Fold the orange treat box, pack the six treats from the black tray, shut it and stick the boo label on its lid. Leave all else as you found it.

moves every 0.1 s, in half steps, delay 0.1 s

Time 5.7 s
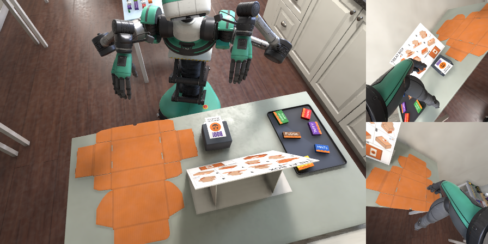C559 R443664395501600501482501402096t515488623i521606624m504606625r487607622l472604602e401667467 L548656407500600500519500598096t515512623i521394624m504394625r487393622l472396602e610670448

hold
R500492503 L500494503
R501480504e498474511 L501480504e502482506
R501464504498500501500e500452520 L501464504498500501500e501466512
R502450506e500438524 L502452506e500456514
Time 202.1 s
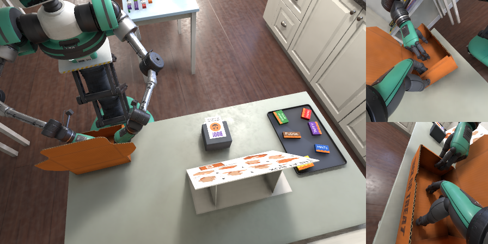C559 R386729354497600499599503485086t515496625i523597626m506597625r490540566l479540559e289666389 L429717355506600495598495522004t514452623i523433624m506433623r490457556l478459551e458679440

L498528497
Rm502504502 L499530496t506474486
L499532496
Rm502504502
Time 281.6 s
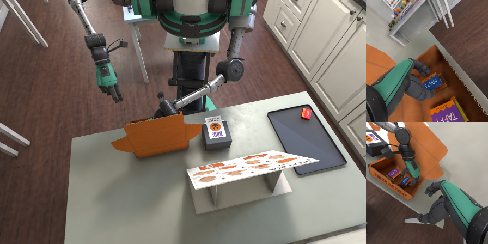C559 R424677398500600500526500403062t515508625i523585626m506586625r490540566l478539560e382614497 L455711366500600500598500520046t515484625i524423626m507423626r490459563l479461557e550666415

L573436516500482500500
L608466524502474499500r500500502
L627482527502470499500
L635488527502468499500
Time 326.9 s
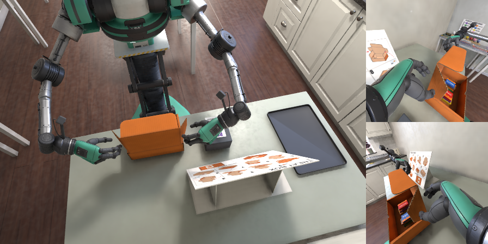C559 R428686340561562550569490428045t515517624i524577626m506577625r490540566l479539559e353656412 L498683350429563532547509588045t515483624i524423625m506423626r490460566l479461559e541652439

R529500523507546485500t501515497i499491498m500493498r500500498l500500498 L471502518506456515500t500499500i500501500m500501500
R526498519503538488500t503527493i498485497m499488496r500500497 L473500517500458514500t501496500i500505500m500505500
R520498510501528492500t505537486i498481495m499483494l501500497 L471500508498466511500
R517500503500520493500t504530488r500500497 L478500501497476507500t501495500i500505500
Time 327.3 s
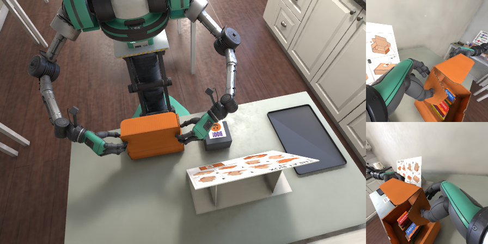C559 R434686344577555532545489411018t515534621i523567624m506567622r490540563l479539558e343659422 L491683352418556511520510597038t514481624i524428625m506428625r490460566l479461559e550658454

R514500500498516494500t503520492i499485496m500490498r500500497l501501498 L483502497498484504500t501500500i500505500m500505500
R514500500495512496500t502513495i499484495m500492499l500500498 L486500498495486503500i500505500m500505500
R514500500492510496500t503515494i499482495m500490498r500500497l500500498 L489500498495488503500t502497500i500501500m500501500
R513500501492510496500t503519492i498482494m500489497l500500498e498500504 L490500497494490502500t503490499i499501499m500501499r500500499l500500499
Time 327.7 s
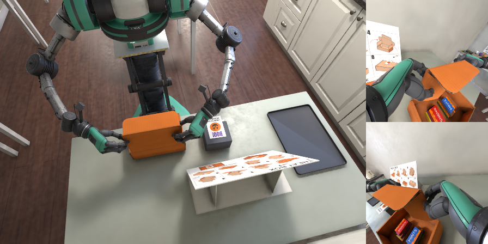C559 R437686343582552523534487407002t516544619i523562624m506559621r490540561l479540555e342659424 L487683350415553500508512599033t513482624i524433625m506433626r490460566l479461559e551659457

R512500499492510496500t503522489i497481493m499489495r500501497l500501498 L490502497494492502500t502489499i499502499m500502499r500500498l500499498
R508500497491512494500t503524488i497480492m499488495l500501498 L492500496494490502500
R506500498488512494500i498479492m499487494 L491500494491490501500t502494499r500500499
R507502500488514494500t503524488r499501499l500501499 L490500497488490501500t501494499i500502500m500502499
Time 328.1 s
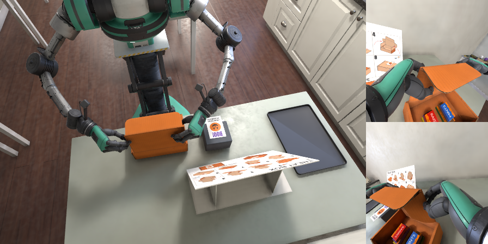C559 R439686342586550511524479405000t516544620i523560625m505556622r491541557l479541552e340660427 L486683349415552490499517598024t514475624i523435624m506436625r490460563l478460557e551660459

R510500500488512494500 L489500498487488502500m500502500
Rt501525487m500491496r499501499l500501499 L489502498488488504500i500502500
R508500501 L489502498490490503500t501495499m500502500r500500501l501500499
Rt501526486i494483492m501493497r500501499 L489502498494494502500t501495499i500502500
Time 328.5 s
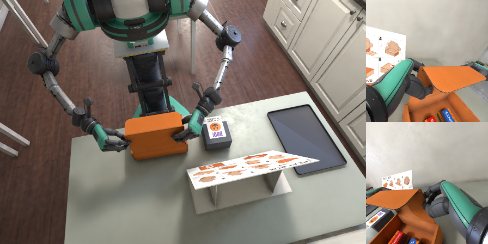C559 R439686342588548501517472405000t518543621i526557625m505553621r490542557l478542551e340662428 L486683348416549479491525596021t515473624i523437624m506437624r490460561l478460557e551662462

hold
Lt501495499m500501500
R510500503 Li500501500
Lm500501500r500500502
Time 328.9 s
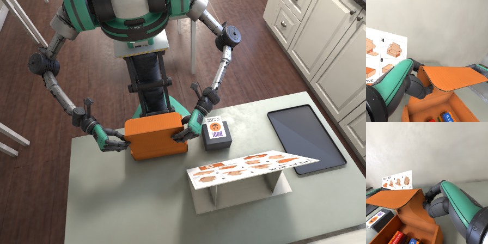C559 R439686342588548501517472405000t517544620i521557624m506554622r490543556l478542551e340662428 L486683348416548475488528595017t515471623i523439624m506439624r490459561l479460556e551663462

Rt501525486m499491495 Lt500494499i500502500m500502500
Lt500493499r500500501
Lt501492498i500503499m500503499
Lt501491498i500503499m500503499
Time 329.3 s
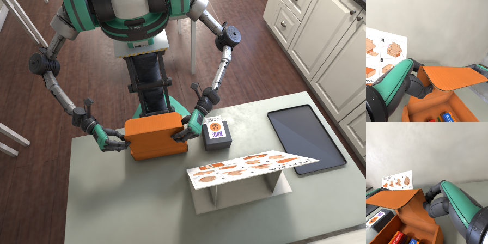C559 R439686342588548501517472405000t516544620i521557624m506554621r490543556l478542551e340662428 L486683348416548475488528595013t515469623i523441624m506441624r490459561l479460556e551663462

Lt501491498i500504499m500504499r500500501
Rt501524487 Lt501491498l500500499
Lt501490497i499504499m500503499
Lt501488497i499505499m500503499
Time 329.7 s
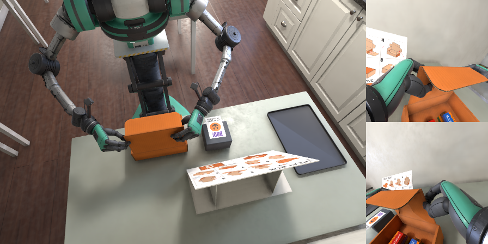C559 R439686342588548501517472405000t516544620i520557624m506554621r490543556l478542551e340662428 L486683348416548475488528595006t516466623i523443624m506445623r490459560l479460556e551663462

Lt501487496i499506499m500503499r500500501
Lt501486495i499507498m500504499r500500499
Lt501484494i499508497m500505498l500500499
Rt500524487m499490495 Lt502483494i499509497
Lt502481493m500505498
Lt502480493
Lt502479492i498510496l501499499
Lt502478492m499506497
hold
Lt503477490i498512495m499507496r500500499
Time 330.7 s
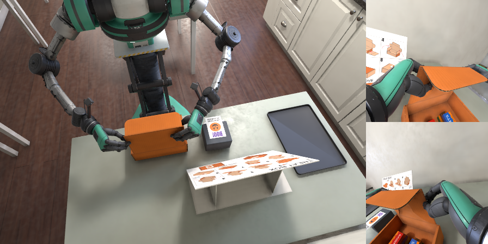C559 R439686342588548501517472405000t516544620i520557624m506554621r490543556l478542551e340662428 L486683348416548475488527595004t515464623i523444625m506447623r490458559l479459554e551663462

Rt499524487 Lt503476490m499508496l500500499
Rt499516493i500488495m499493497 L493500500500502500500t502484494i499508497m500505498
R510500503503498500500t500504498i500497499m500498499 L497500502502508499500t500496499i500502499m500501499r500500501l500500501
R510500503504496502500t500499500i500501500m500501500 L500500503505514497500t500501500i500499500m500499500r500500501l500500501
R507500503504494502500t500499500i499502500m501501500 L501500502507516495500t500501500i500498500m500498500
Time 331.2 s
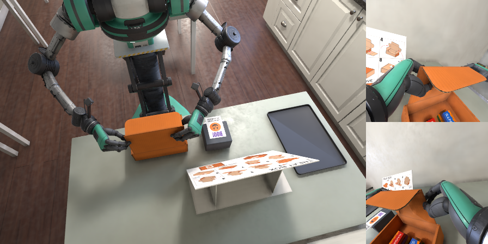C559 R439685342588548503517474405000t515542621i521559625m506556622r490543556l478542551e340661428 L486683348415549481493526596006t515466623i524443625m506446623r490458559l478459554e551663462

R504502502504494502500i499500500 L501500502507514495500t500502500i500498500m500498500
R504502502504494502500t501500500i500500499m500500499 L504500502505514497500t500502500i500498500m500497500
R503502500505492504500t500493501i500504500m500504500r500500501l500500501 L507500503505516497500t500506500i500493500m500491501r500500502l501500501
R500500500505486507500t500488502i502507500m500508501r500500503l501498503 L508498501507516495500t500507500i500492500m500490501r500502503l500500502
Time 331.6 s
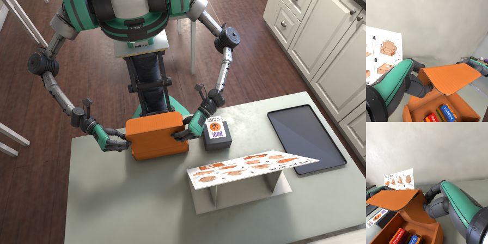C559 R439686342587549508522477405005t515540621i520562625m506559622r490543556l478542551e341661427 L487684349415552492504522597015t516470624i524438625m506442623r490458560l478459554e549662458

R497500500506480508500t500486503i502507500m500509502r500499503l500499502 L510498500507514495500m500493501r500501504
R493500497505480507500t500481502i503511500m500514502r500498507l501498505 L515500504506510498500t499507500i500494500m500493501r500501503l500500502
R489498495505482507500t500487502i503510500m500508502l500499503 L523498505506506498500t499506500m500494501r500500502
R488498497505482507500t500495501i502505500m500503501r500500504l500500503 L532498504506504498500t499506500i500497500r500500502l500500502e510486497
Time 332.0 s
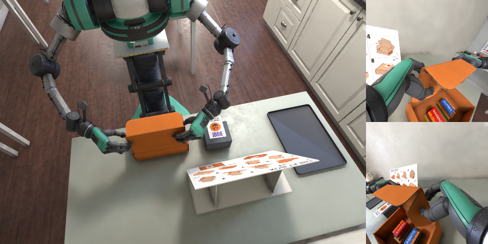C559 R438686343582552522536482408038t515521624i523574625m506573625r490540563l479540556e344661423 L490683350416554501513517598034t515480624i524430625m506431625r490460564l478459557e549661456

R483498493503480508500t500501500i500498500r500500502l500500502 L544498500503506498500r500500502e507486493
R464500481500476507500t500503500r500500502 L561500496502516496500t500500501m500499500e495486476
R445498475499478506500l500500502 L571496493501522494500t500497500l501502502
R432494480500488503500 L578492499t500496500
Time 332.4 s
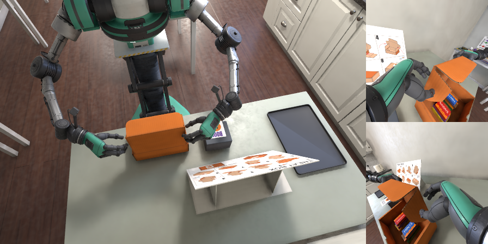C559 R432686341576555534550485415036t515522624i523572625m506572625r490541565l478540558e347660420 L500683351418556509521515597038t515482624i524428625m506429625r490460566l478459558e550658454

R433490489500496503500r500500501l501500501 L569488507l501501501
R459492497 L539492509t500498500
L511496505
Rl500499501
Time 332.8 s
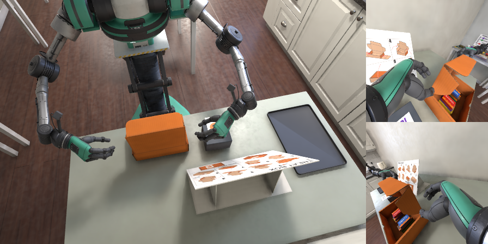C559 R421684338574557537553485416035t515522624i523572625m506572625r490540566l479540559e346658419 L512682352418557512524515596035t515479624i524428625m506429625r490460566l479461560e550656452

hold
hold
hold
R500498503 L498498501
